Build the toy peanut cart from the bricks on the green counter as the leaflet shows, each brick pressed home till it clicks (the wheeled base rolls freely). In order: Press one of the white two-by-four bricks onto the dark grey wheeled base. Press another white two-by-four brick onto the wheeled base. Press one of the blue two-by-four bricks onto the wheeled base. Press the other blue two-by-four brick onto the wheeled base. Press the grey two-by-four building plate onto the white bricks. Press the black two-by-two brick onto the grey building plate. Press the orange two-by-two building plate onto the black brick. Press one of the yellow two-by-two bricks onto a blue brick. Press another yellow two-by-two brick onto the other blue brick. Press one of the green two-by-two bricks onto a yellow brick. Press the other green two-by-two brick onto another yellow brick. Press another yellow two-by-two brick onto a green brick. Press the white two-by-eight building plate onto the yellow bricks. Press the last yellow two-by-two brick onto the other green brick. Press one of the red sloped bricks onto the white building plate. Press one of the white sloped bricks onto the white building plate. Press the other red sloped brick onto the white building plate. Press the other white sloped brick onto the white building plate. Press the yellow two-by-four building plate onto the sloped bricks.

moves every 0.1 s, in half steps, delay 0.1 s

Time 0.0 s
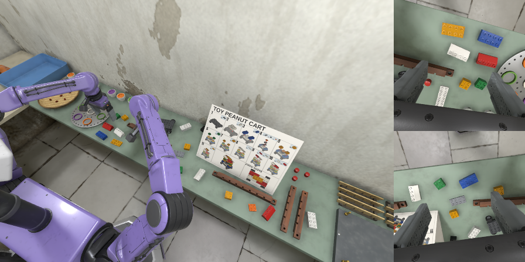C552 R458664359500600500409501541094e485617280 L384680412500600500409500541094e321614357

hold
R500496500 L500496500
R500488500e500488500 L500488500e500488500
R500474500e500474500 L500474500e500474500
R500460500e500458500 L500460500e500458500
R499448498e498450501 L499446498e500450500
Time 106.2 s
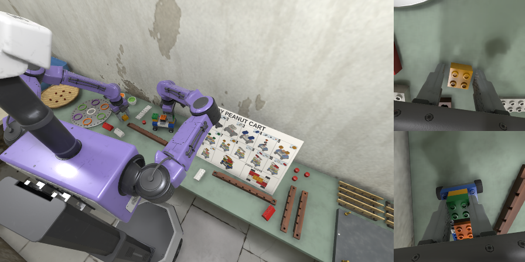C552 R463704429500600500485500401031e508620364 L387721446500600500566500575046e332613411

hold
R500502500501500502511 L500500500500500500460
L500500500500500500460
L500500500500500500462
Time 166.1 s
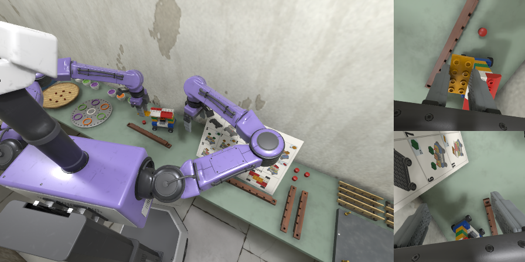C552 R501668390500600501437501422094e551616322 L433683422499600500521501598031e361598391

L589514547
L551530530
L519532515502498499500e523534505
L504522505e504522505
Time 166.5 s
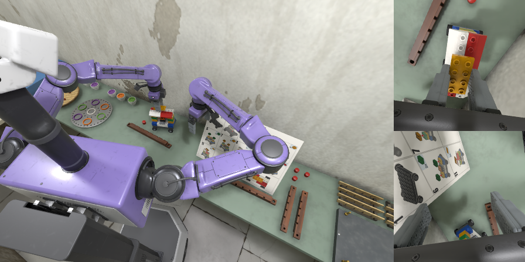C552 R504668388500600500436500423094e552617319 L450684431500600499516501599031e380605392

Le499510503
hold
L498502501
hold
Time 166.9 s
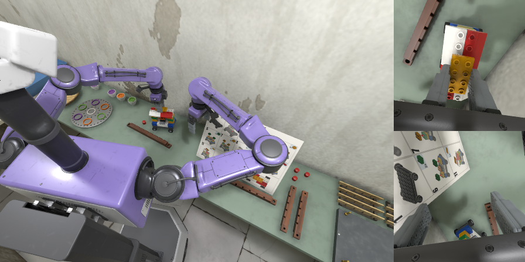C552 R504668388500600500436500423094e552617319 L451686431500600500515500599031e380608392

hold
hold
L498500501
L498500501
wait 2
L497502499
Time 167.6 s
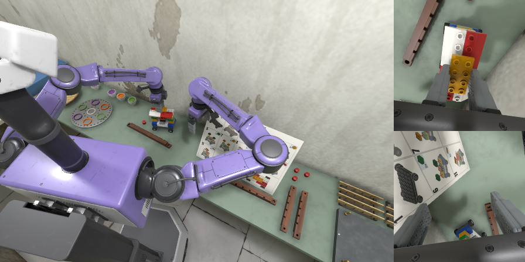C552 R504668388500600500436500423094e552617319 L451687431500600500515500599031e380608392

L497506499
L497508499
L499510498
L499516498
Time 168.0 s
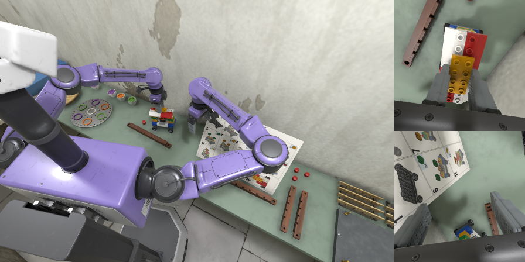C552 R504668388500600500436500423094e552617319 L450688431500600500515500599031e380608392

L500522500
L497532499
L499538498
R501502504 L499528498
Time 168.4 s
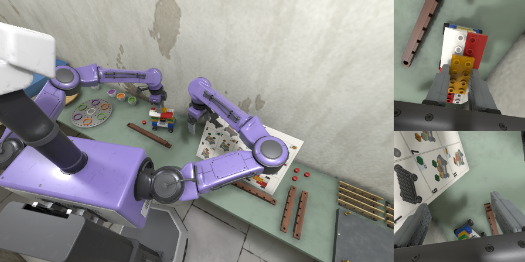C552 R504668387500600500436500423094e552617319 L450688431501600501515499599031e380609393

L499514498
L499508498
hold
L497506499
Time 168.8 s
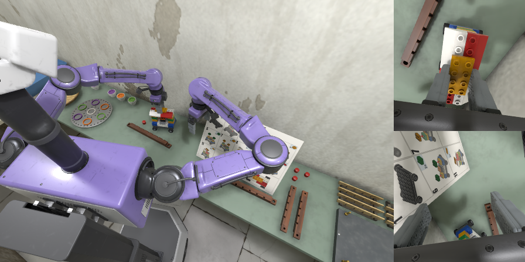C552 R504668388500600500436500423094e552617319 L450688431500600500515500599031e380608392

hold
hold
hold
L499496498
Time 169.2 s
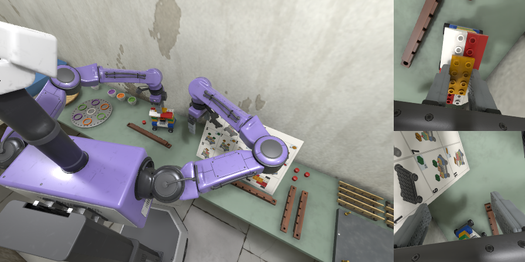C552 R504668387500600500436500423094e552617319 L450688431500600500515500599031e380608392

L499486498
L500484500
hold
hold
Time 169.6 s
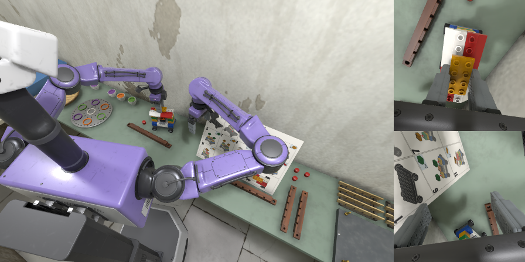C552 R504668388500600500436500423094e552617319 L450687431500600500515500599031e380607392

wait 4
L502500499
hold
hold
hold
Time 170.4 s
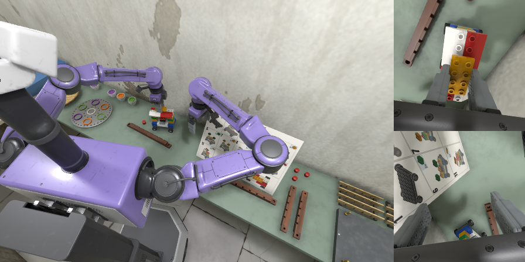C552 R504668388500600500436500423094e552617319 L450686431500600500515500599031e380607392

L500504500502500499500
L498510501504500499500
L498512501
L499512498
L499516498
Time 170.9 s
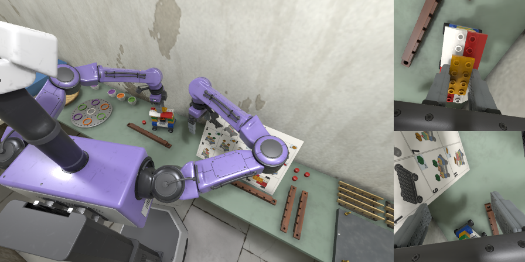C552 R504668388500600500436500423094e552617319 L450688431500600501515499599031e380607392

L500522500
L500528500
L498534501501500502500
L498522501
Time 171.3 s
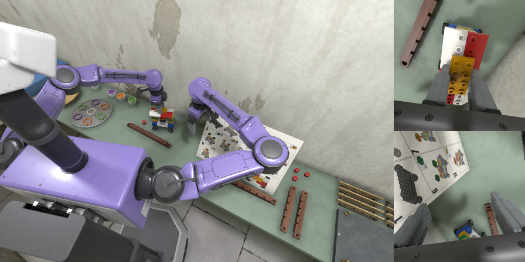C552 R504668387500600500436500423094e552617319 L451689431501600502515498599031e380608392

L498508501
L498504501
hold
hold
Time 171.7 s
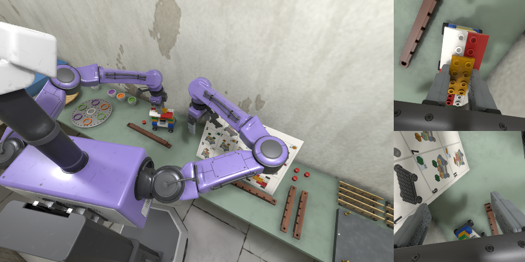C552 R504668387500600500436500423094e552617319 L451689431500600502515498599031e380608392

hold
hold
L498504501500500500511
hold
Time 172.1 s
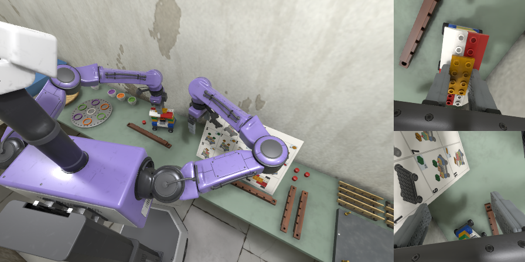C552 R504668387500600500436500423094e552617319 L450689431500600502515498599031e380608392

hold
L499494498
L499476498e494494500
L499440498
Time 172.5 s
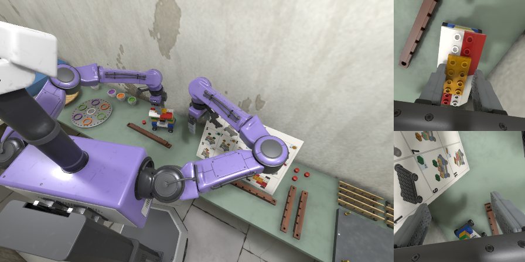C552 R504668388500600500436500423094e552617319 L450689431500600502515498599042e380607392

L500400500498500501540
L499370498498500501540
L499360498496500501540
L499376498498500501512e500458481
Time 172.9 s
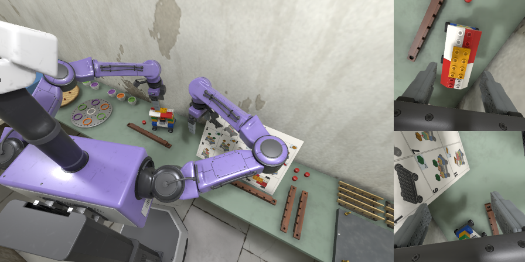C552 R504668388500600500436500423094e552617319 L450674431500600501515499599082e379601390

L500408500498500501500
L500446500
hold
hold
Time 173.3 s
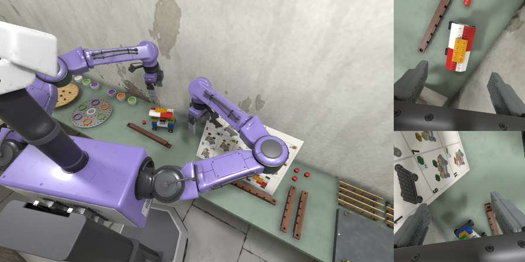C552 R504668388500600500436500423094e552617319 L450656431500600501515499599094e379595387

hold
L500502500500500500460
L500514500500500500460
L500532500500500500460
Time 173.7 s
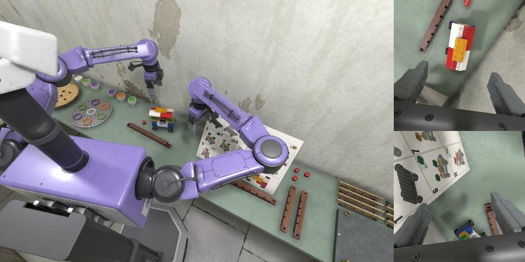C552 R504668388500600500436500423094e552617319 L450655431500600500515500599083e379595387

L500562500500500500460
L498588501500500500460
L498606501500500500479e498542520
L498606501e500546521
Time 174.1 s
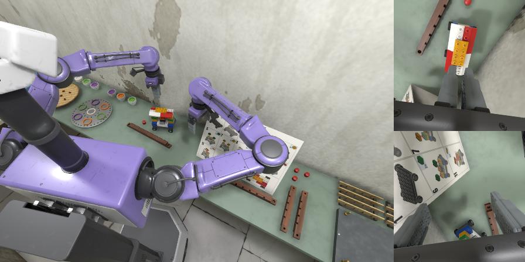C552 R504668388500600500436500423094e552617319 L450665431500600500515500599012e379598388

L500588500
L500562500
L501544497
L499536498
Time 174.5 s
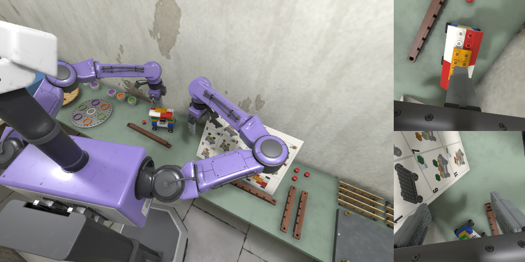C552 R504668388500600500436500423094e552617319 L450681431500600500515500599000e379605391

L499536498
L500532500
L500530500
L498530501
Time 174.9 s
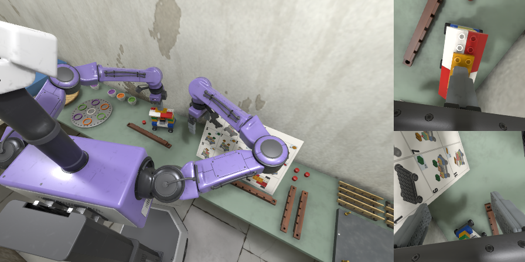C552 R504668388500600500436500423094e552617319 L450687431500600500515500599000e380607392

L498532501
L498528501
L498516501
L498506501
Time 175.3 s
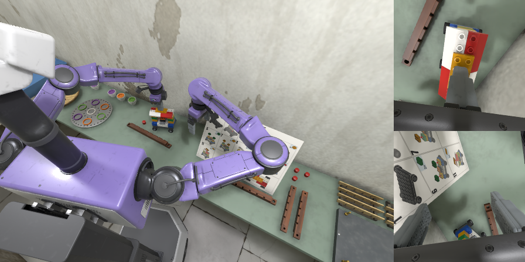C552 R504668387500600500436500423094e552617319 L451687431500600501515499599000e380607392

L498504501
hold
hold
hold
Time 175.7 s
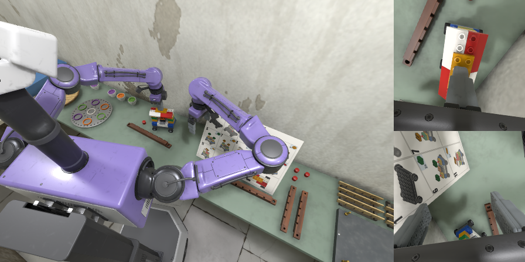C552 R504668387500600500436500423094e552617319 L450687431500600501515499599000e380607392

hold
L500486500
L500464500e493490498
L501422502
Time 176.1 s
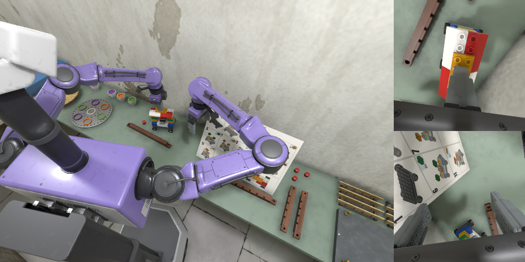C552 R504668388500600500436500423094e552617319 L450687431500600500515500599000e380607392

L498390501500500500540
L497368499500500500540
L499366498498500501540
L500392500498500501540
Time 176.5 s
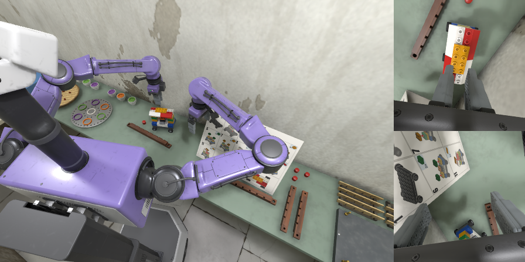C552 R504668388500600500436500423094e552617319 L450670431500600501515499599036e379600389

L502426499498500501540e503480489
L500462500500500500520
hold
hold
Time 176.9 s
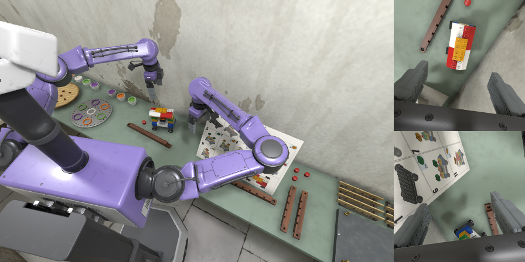C552 R504668388500600500436500423094e552617319 L450654431500600500515500599094e379594387

hold
hold
hold
hold
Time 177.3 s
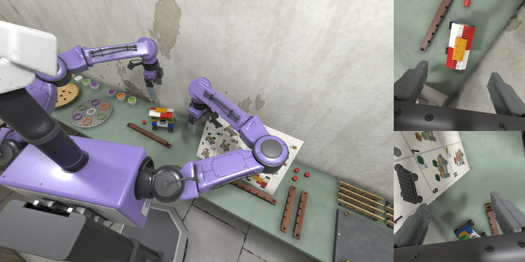C552 R504668388500600500436500423094e552617319 L450654431500600500515500599094e379594387

hold
hold
hold
hold
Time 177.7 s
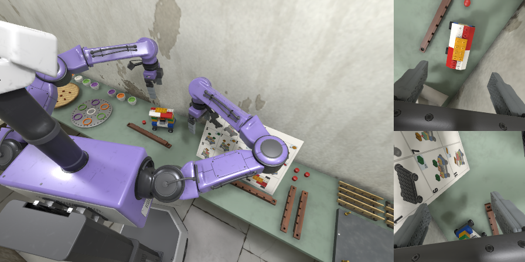C552 R504668388500600500436500423094e552617319 L450654431500600500515500599094e379594387

done
